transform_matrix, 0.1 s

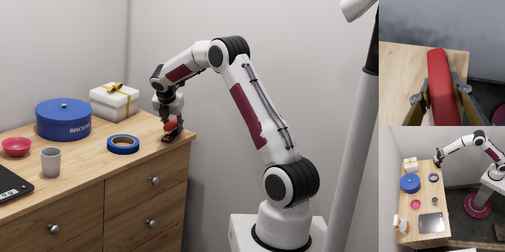R 286 -618 34, -22 -47 -86, -91 42 0, 35. Camera 464 1302 921, -11 -90 -41, -99 8 9
matrix: -0.357 -0.908 -0.217 0.286 -0.779 0.418 -0.468 -0.618 0.516 0.002 -0.857 0.034; gripper: 0.035

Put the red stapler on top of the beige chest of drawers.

matrix: -0.270 -0.949 -0.164 0.310 -0.813 0.316 -0.489 -0.604 0.516 0.002 -0.857 0.081; gripper: 0.025
